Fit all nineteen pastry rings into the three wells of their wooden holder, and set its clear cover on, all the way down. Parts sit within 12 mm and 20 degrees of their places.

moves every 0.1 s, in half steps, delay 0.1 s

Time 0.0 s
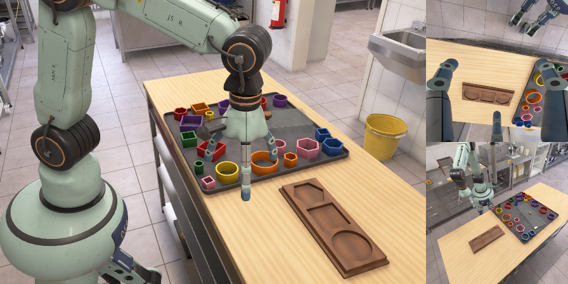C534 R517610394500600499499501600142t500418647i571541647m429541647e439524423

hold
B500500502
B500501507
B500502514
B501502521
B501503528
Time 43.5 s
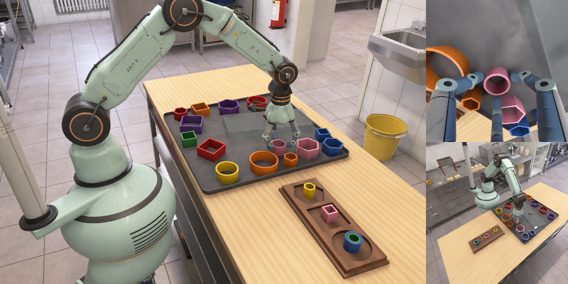C534 R556661493504600498578498562053t500466647i530517647m470517646e482552480

R500510500t500505500i496498500m504498500
Ri496498500m504498500
Rt500503499i496498499m503498499
Rt500507497i490494496m510494496
R500498500t500512495i484491493m516491493
R500480500t500513495i483490493m516491493
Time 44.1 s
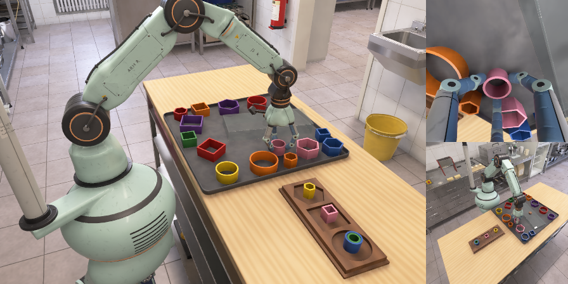C534 R556663493505600498578498562045t500470647i527515647m473516646e483553480

R500456497
R504434483
R512424461t500512496
R523442422500500500500
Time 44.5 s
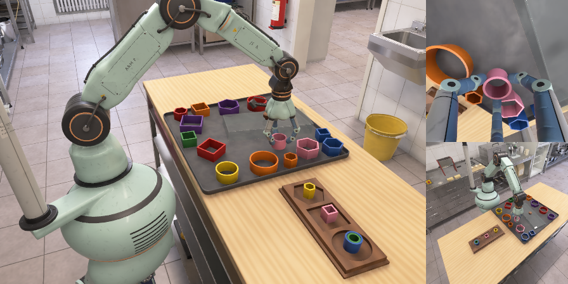C534 R556655491505600498578498562044t500471646i526515646m474515646e480549478

R533470391
R536490375
R537498374
R537500374
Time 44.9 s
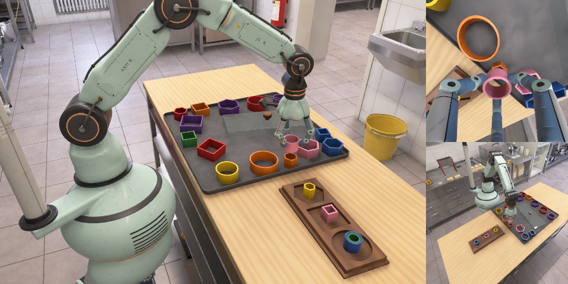C534 R561646473505600498578497562044t500471646i526515646m474515646e481547467

R536500375
R536502372
R536502375500500500500
R536502375
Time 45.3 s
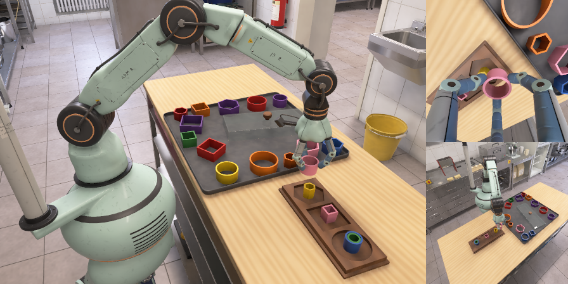C534 R570646442504600498578498562044t500471646i526515646m474515646e488552453

R537502374
R537502374
R536506375
R530512388
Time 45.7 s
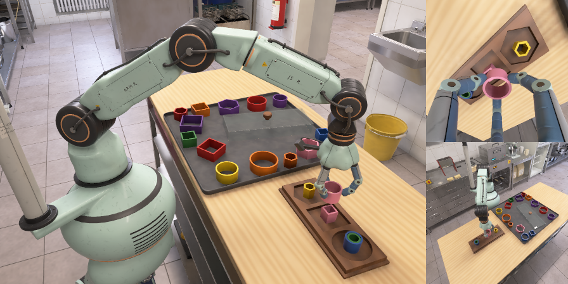C534 R577646418504600499578498562044t500471646i526515646m474515646e494563437

R528516406
R523514428
R515512450
R508506475
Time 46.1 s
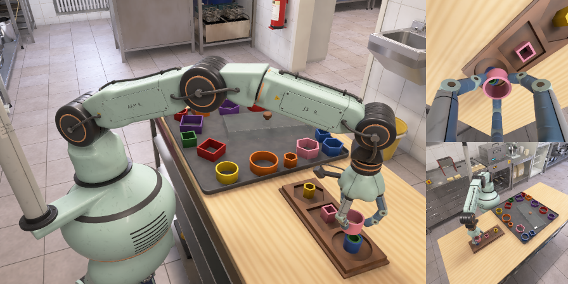C534 R583649393504600499578498562044t500471646i526515646m474515646e500580425

R502502493
hold
hold
R501506502
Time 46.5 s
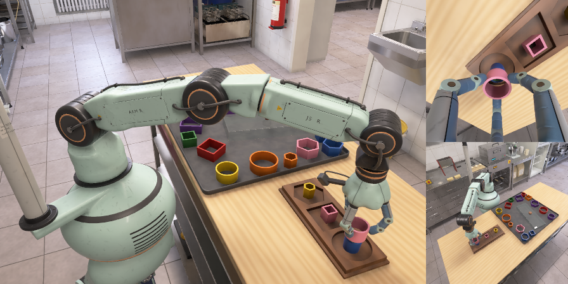C534 R584650390504600498578498562044t500471646i526515646m474515646e501584423

R500514500
R498520501500500503500
R498524501
R500526500500500500500
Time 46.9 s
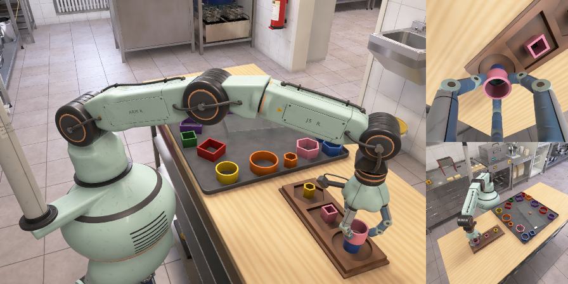C534 R584652390504600498578498562044t500471646i526515646m474515646e501585423

R499526498
R499526498
R500528500t500509497i487494495m512494496
R502520499t500503499i496498499m504498499
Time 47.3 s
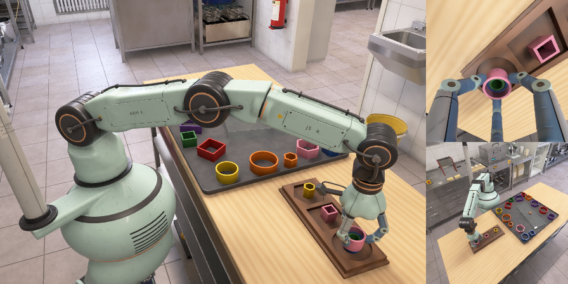C534 R584658390503600498578499562044t500471646i526515646m474515646e502586423

R500512500t500499500i501500500m499500500
Rt500497500i503501500m498501500
Rt500495500i504502500m496502500
hold
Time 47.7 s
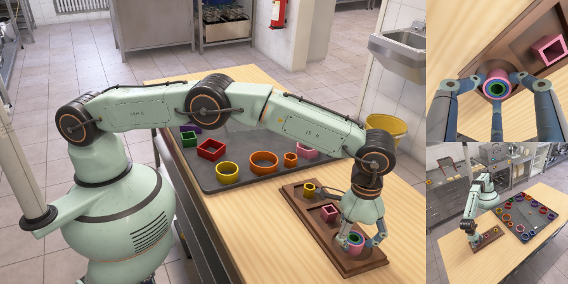C534 R584661390503600498578498562048t500469646i528516646m472516646e502587422

Rm499501500
R500496500t500498500m499501500
R500480500i501501500
R498464504t500504500i497499500m503498500
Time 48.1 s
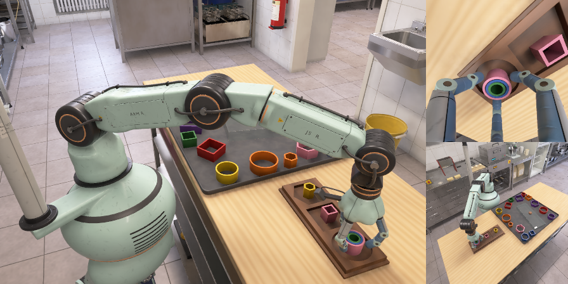C534 R584661390503600498578499562054t500465646i531517646m469518646e502587423

R492456528500498500500t500504499i495498499m504497499
R487458559500494500500t500503500i497498500m503498500
R479472589501492502500t500503500i495497499m505497499
R471488611500490503500t500501501i500500501m500500501
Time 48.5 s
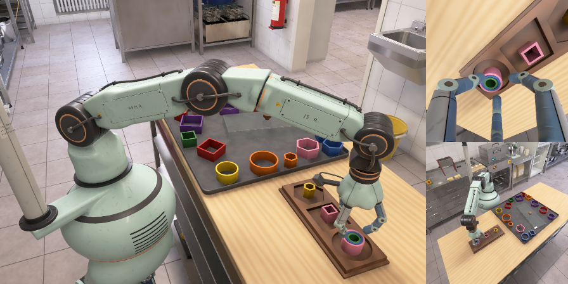C534 R583654394504600498578498563049t500468646i528516646m472516646e500578427

R469498618500488503500t500504499i495497499m505497499
R469498618501486502500t500499501i502501501m499501501
R469498618503486503500
R469498618501486504500t500498501
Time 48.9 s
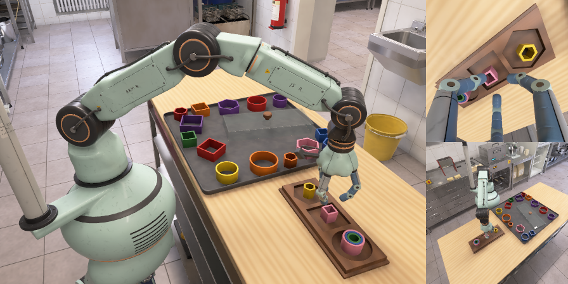C534 R577652418503600498572499569042t500470646i525514646m475514646e495562441

R471500617501484502500
R470500620501484502500
R469500618503486503500
R471502614503488503500
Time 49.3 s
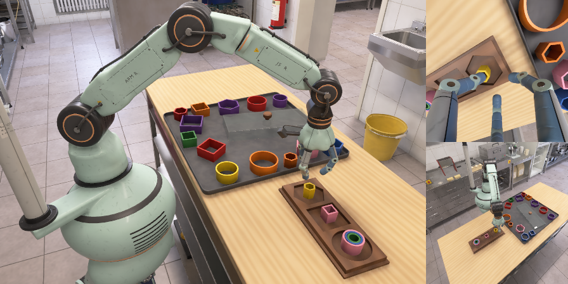C534 R571652444502600499564500577047t500468647i527516647m473515647e490555455

R475508600501490502500
R477516585501492502500
R484522558
R491524536501498502500
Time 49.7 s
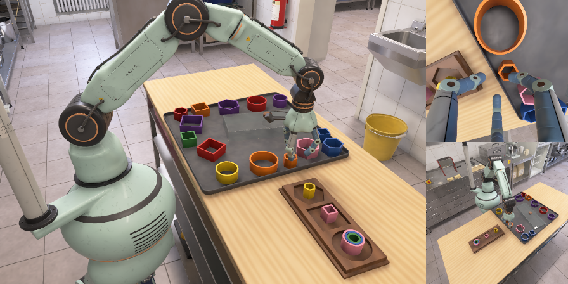C534 R564653470501600499556500583047t500468647i527516647m473516647e487552467

R497518515
R498506504
hold
hold
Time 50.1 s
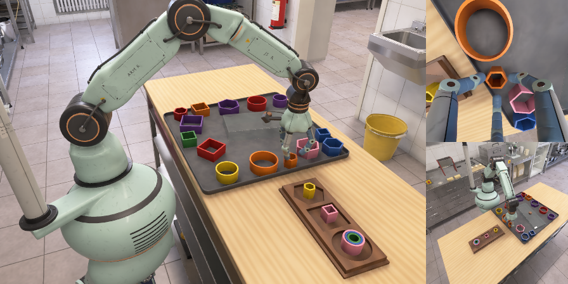C534 R563657474500600500556500583047t500468647i528516647m473516647e487554469

R502506499500498500500
R500512497500496500500
R499520498
R500524500t500506500i495497500m504498500
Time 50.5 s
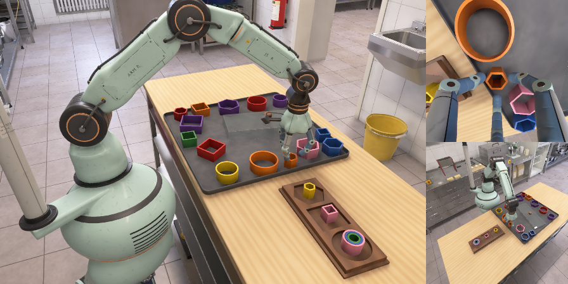C534 R563658474500600500554500584047t500468647i528516647m473516647e488554469

R500522500
R500516500t500506500i495497500m504497500
R500508500t500504500i495497500m504497500
Rt500504498i496497498m504498498
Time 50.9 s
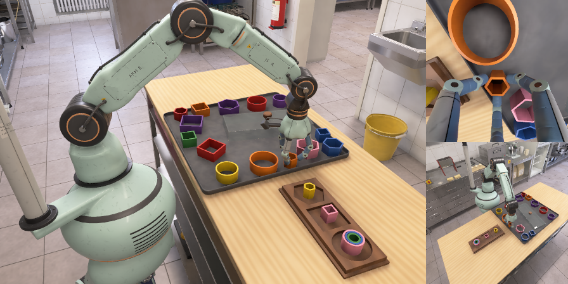C534 R563662474500600500554500584038t500474647i524514647m476514647e489556469

Rt500508496i490494495m510495495
R500502500t500513495i484491492m516491493
R500498500t500513495i483490492m516491493
R500482500
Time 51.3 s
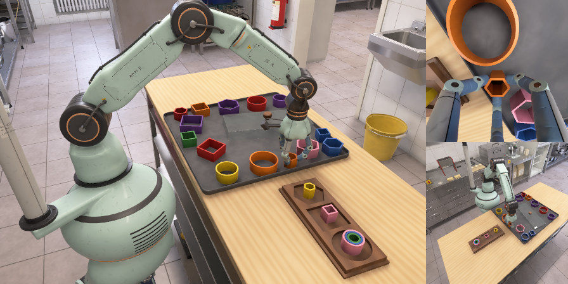C534 R563663474500600500554500584035t500475646i522513646m478513646e489556469

R500464500
R501442492500502500500
R505430478
R510440444500506500500
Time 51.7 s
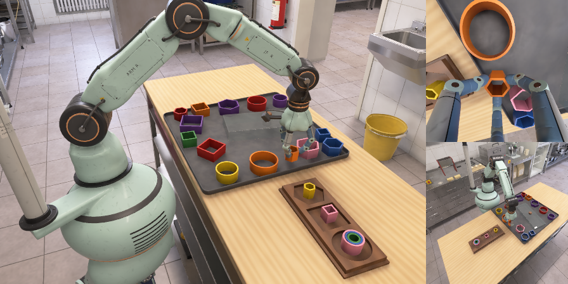C534 R563653473500600500555500584034t500475646i522513646m478513646e487553469

R513462410500510500500
R516484392500510500500
R516502389500510500500
R514512402500510500500
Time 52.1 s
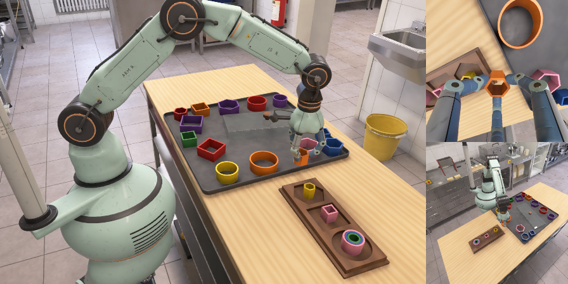C534 R566646453500600500560500580034t500475646i522513646m478513646e486550460

R512514419500508500500
R509514440
R506510461497502500500
R502506480
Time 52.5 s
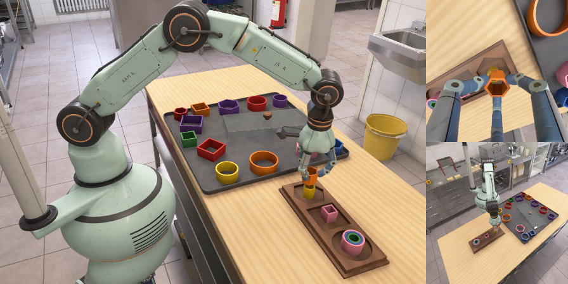C534 R568649437500600501564500577034t500475646i522513646m478513646e489554450

hold
hold
hold
R503506500500502500500
R504514502
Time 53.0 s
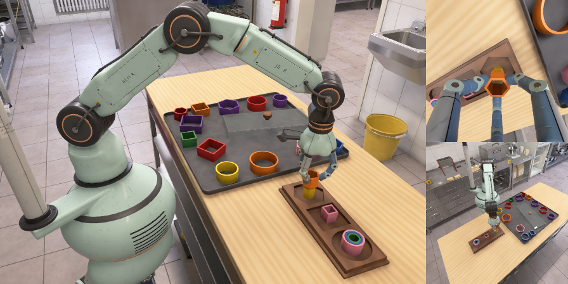C534 R568650435500600500564500577034t500475646i522513646m478513646e489554449

R503520503
R501524502
R500526500
R500526500500502500500
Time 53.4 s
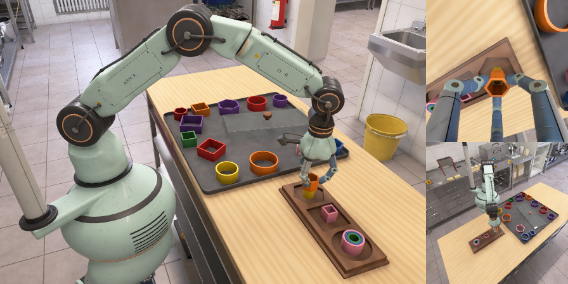C534 R569654436500600500565500576034t500475646i522513646m478513646e491556449

R500528500
R500528500t500510496i488493495m512493495
R500520500t500503499i496498499m504498499
R500510500t500499500i501500500m499501500
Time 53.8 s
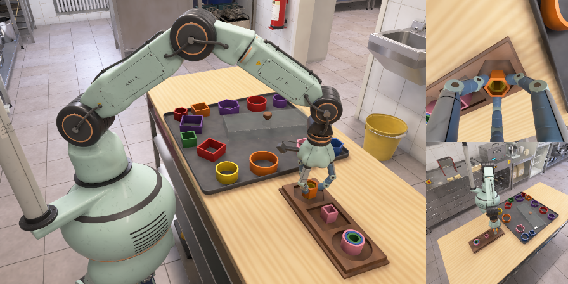C534 R569660436500600500566500575035t500475646i522513646m478513646e493558449

Rt500497500i503501500m497502500
Rt500495500i504502500m496502500
Rt500494500i504503500m495502500
Rt500496500i503502500m498501500
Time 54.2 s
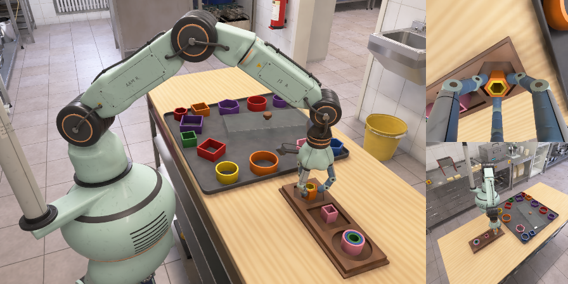C534 R569661436500600500566500575041t500472646i525514647m475515646e493559449

R500496500t500494500i505503500m496502500
R500478500t500495500i505503500m496503500
R498460504t500496500
R478458527i502501500
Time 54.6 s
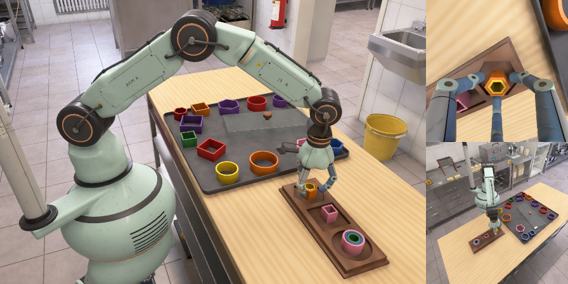C534 R569659436500600500566500575053t500465646i530517647m470517646e493558449

R452466554
R430480578
R417492594
R411498599
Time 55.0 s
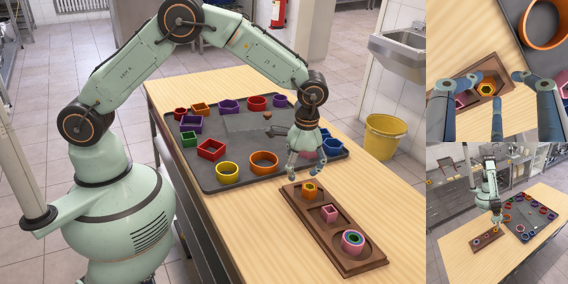C534 R560652446501600500566500576057t500463646i532518647m468519646e484548455

R413498598
R411500599
R411500599
R411498599501498502500
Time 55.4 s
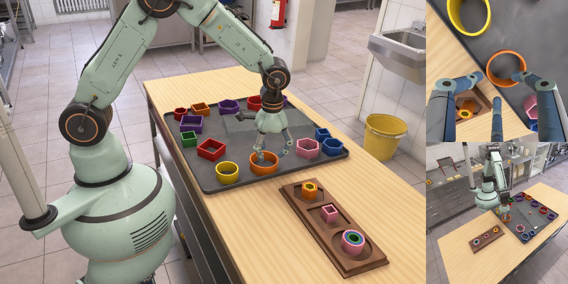C534 R540652468501600499566500575058t500463646i532518647m468519646e471538467

R414498599
R412500601
R411500599
R412500601
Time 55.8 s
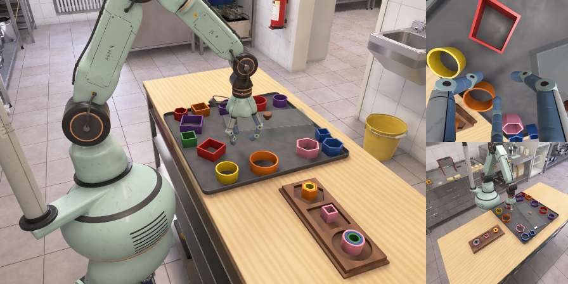C534 R521652490501600499565500576058t500463646i532518647m468519646e457533477

R412500601
R414500599
R412500601
R414498599
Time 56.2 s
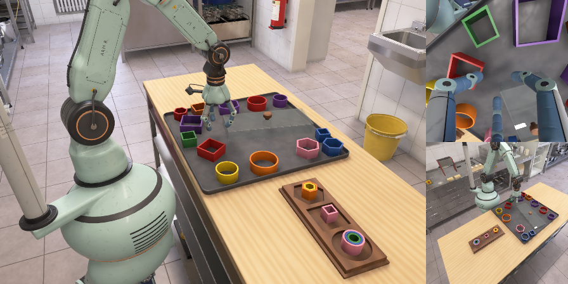C534 R502652512501600499565500576058t500463646i532518647m468519646e445530485

R412500601
R412500601501498502500
R412500601
R423502592
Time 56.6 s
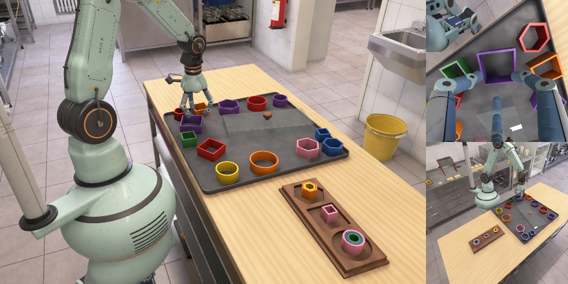C534 R483652534501600499565500576058t500463646i532518647m468519646e435531492

R434506577
R461520549
R483532523
R496524508
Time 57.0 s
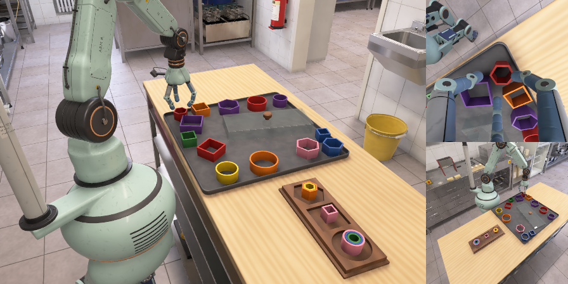C534 R469654550501600499564500577058t500463646i532518647m468519646e430533499

hold
hold
hold
R504500505
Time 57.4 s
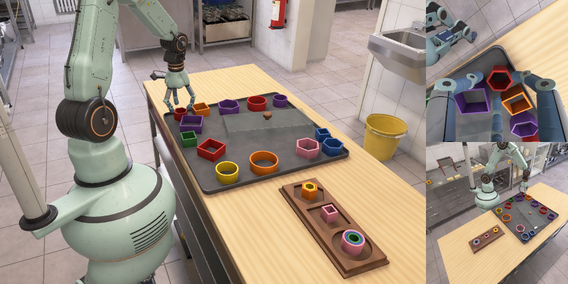C534 R468657551500600500564500577058t500463646i532518647m468519646e431535501

R505502509
R504506507
R503512503
R501518502
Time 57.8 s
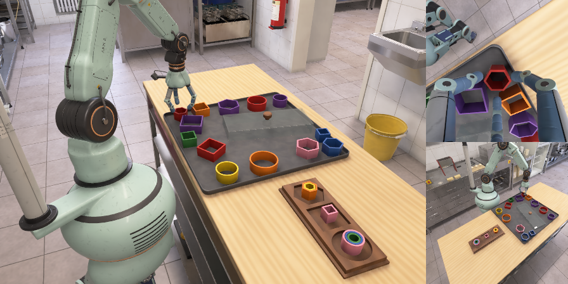C534 R469657552500600500564500577058t500463646i532518647m468519646e432535502

R500522500t500505500i496497500m504497500
R500518500
R500512500t500505500i495497500
R500506500t500505500i495498500m504498500
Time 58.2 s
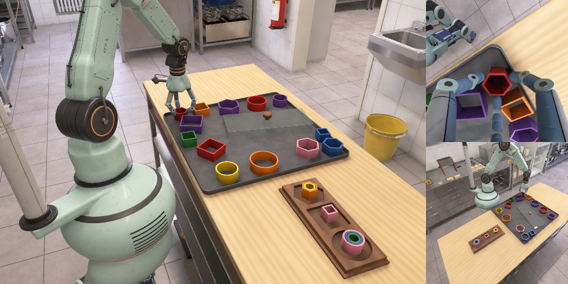C534 R469661552500600500564500577051t500467646i529517647m471517646e433537504

Ri496498500m504498500
Rt500503499i496498498m504498499
R500502500t500507497i489494496m510494496
R500498500t500512495i483490493m516491493
R500480500t500513495m516491493
R500456500t500512496m516491494
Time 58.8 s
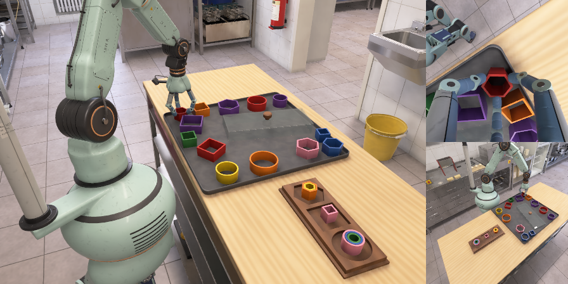C534 R469662552500600500564500577045t500470646i526515646m473515646e433537504

R500428500
R506412495
R534430463
R563462428
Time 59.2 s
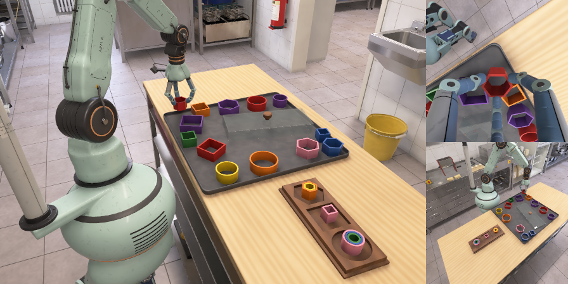C534 R470648552501600501564499577044t500470646i526515646m473515646e429532497

R580484409
R586496403
R586500401
R586502401499502498500
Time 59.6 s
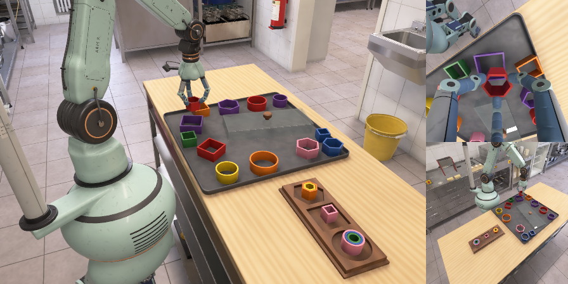C534 R483642536500600501564500577044t500470646i526515646m473515646e433529488

R588502399
R586502401
R586502401
R589502401
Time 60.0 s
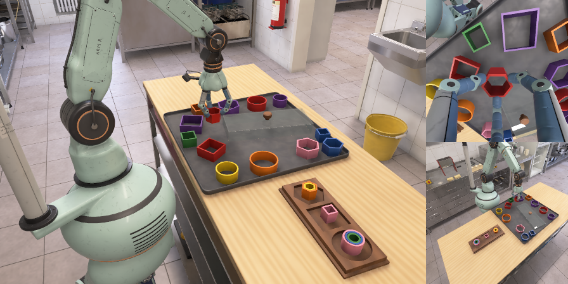C534 R504643512500600501565499576044t500470646i526515646m473515646e442528482

R588502399
R588502399
R589502401
R589502401
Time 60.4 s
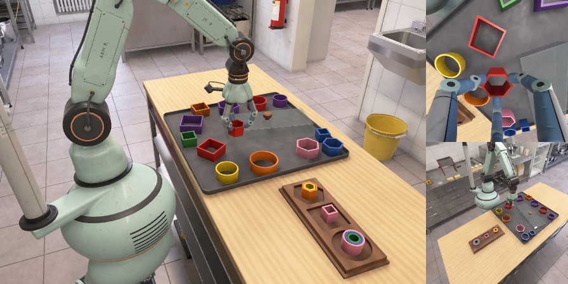C534 R520642493500600501565500576044t500470646i526515646m473515646e453530475

R588502399
R586502401
R589502401499502498500
R589504401
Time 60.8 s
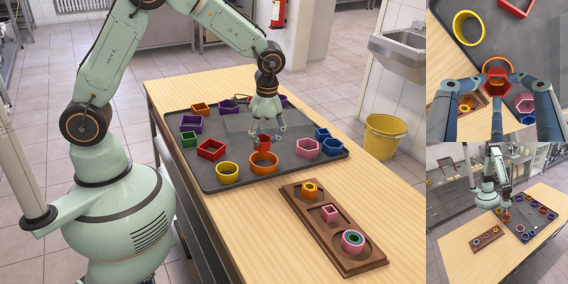C534 R541642468500600501565500576044t500470646i526515646m473515646e467536466

R588504399
R585504402
R577508411
R564514427
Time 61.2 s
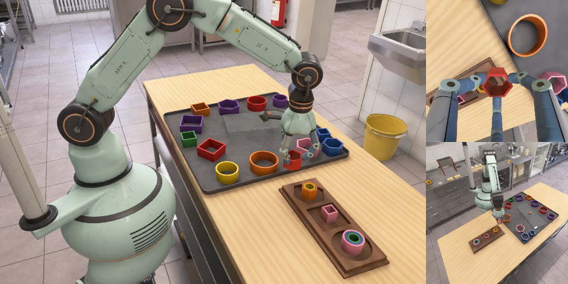C534 R560642446500600500566500575044t500470646i526515646m473515646e481546455

R540526458
R515536484
R503526497
hold
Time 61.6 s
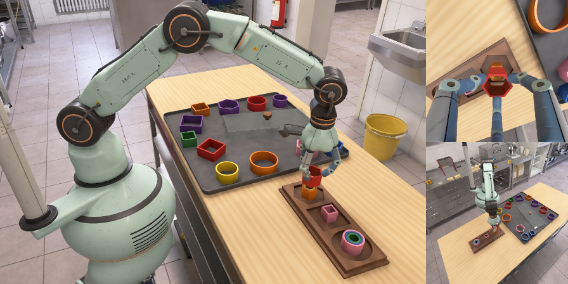C534 R569648436500600500566500575044t500470646i526515646m473515646e489554449

R500500500499500498500
hold
R500502503
R498506501
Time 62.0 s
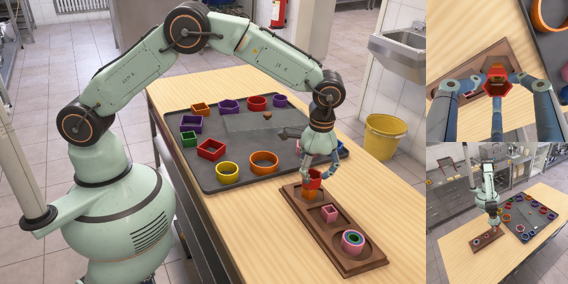C534 R569649436500600499566500575044t500470646i526515646m473515646e489554449

R500512500
R502518499
R500524500
R500526500
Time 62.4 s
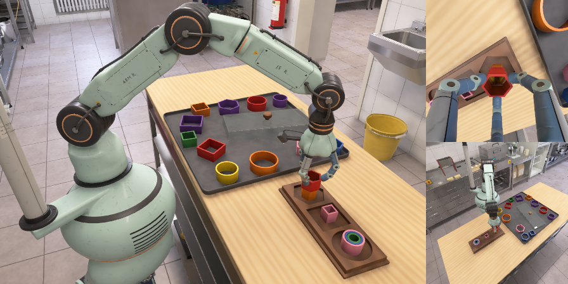C534 R569651436500600499566500575044t500470646i526515646m473515646e490555449

R500528500
R500528500
R500528500t500509497i488493495m511493496
R500520500t500503499i496497499m504497499
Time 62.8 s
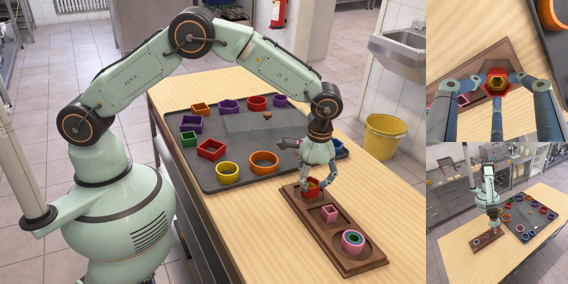C534 R569657436500600499566500575044t500470646i526515646m473515646e492557449

R500510500t500499500i501501500m499501500
Rt500497500i503502500m497502500
R500502500t500495500i504503500m496503500
Rt500494500i505503500m495503500
